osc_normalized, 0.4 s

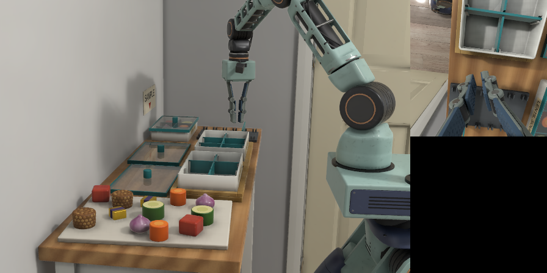R 345 -433 98, 0 2 -100, 95 32 1, 13. Base. Camera 333 1313 459, 6 -97 -24, -100 -7 1

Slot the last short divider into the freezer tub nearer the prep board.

[-0.109, -0.556, -0.021, -0.005, 0.002, -0.452, 0.81, 0.000, 0.000, 0.000]
